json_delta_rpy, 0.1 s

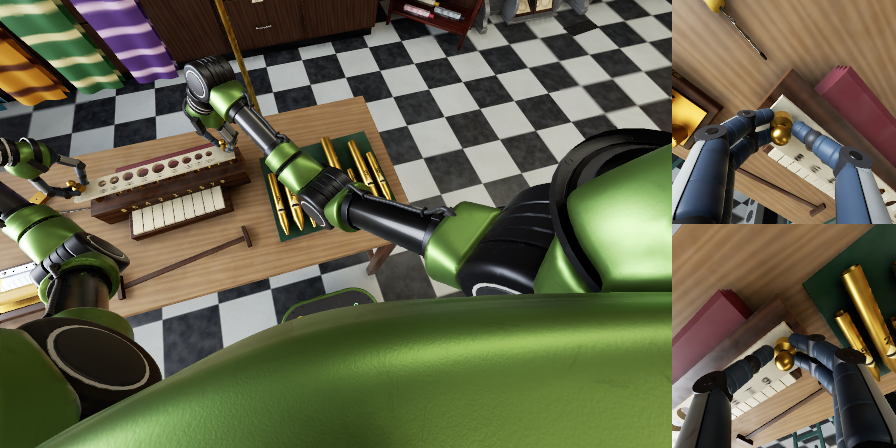R 646 163 148, 0 0 -100, -50 -87 1, 16, tips 0 -19 144, 12 14 146, -12 16 146. L 618 559 146, -1 0 -100, 64 -77 -1, 16, tips 0 16 144, 12 -19 146, -12 -15 145. Base. Head -16 68. Camera 89 -13 751, 36 -10 -93, -28 -96 0

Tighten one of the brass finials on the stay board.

{"right": {"position": {"x": -0.8, "y": 0.5, "z": -0.7}, "rotation": {"roll": 0.3, "pitch": 0.2, "yaw": 9.5}, "grip": 0.15, "thumb": {"thumb_x": 0.0, "thumb_y": -1.0, "thumb_z": 0.0}, "index": {"index_x": 0.0, "index_y": 1.7, "index_z": 0.2}, "middle": {"middle_x": 0.0, "middle_y": 1.7, "middle_z": 0.3}}, "left": {"position": {"x": 0.9, "y": -0.2, "z": -0.8}, "rotation": {"roll": 0.2, "pitch": -0.2, "yaw": 9.3}, "grip": 0.16, "thumb": {"thumb_x": 0.0, "thumb_y": 2.3, "thumb_z": 0.1}, "index": {"index_x": 0.0, "index_y": -1.4, "index_z": 0.0}, "middle": {"middle_x": 0.0, "middle_y": -1.5, "middle_z": 0.1}}}
